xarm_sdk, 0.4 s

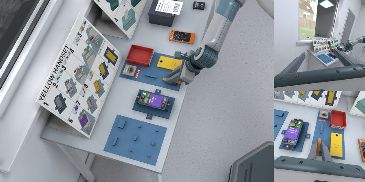R 635 -221 32, 53 -2 -85, -4 -100 0, 18. L 472 463 287, 72 -69 -7, -65 -71 27, 128. Base. Camera 444 546 1407, 20 -43 -88, -96 -26 -10
right.set_servo_cartesian([635.1, -221.2, 32.1, 179.8, -32.3, -1.9])
right.set_gripper_position(123)
left.set_servo_cartesian([472.1, 463.3, 287.1, 104.7, -73.9, 32.0])
left.set_gripper_position(850)
base.move(0.0, 0.0, 0.0)

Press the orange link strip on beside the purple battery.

right.set_servo_cartesian([635.1, -221.0, 27.3, 179.9, -32.3, -1.9])
left.set_servo_cartesian([472.0, 463.5, 287.2, 104.6, -74.0, 32.0])
base.move(0.2, -0.2, 0.0)
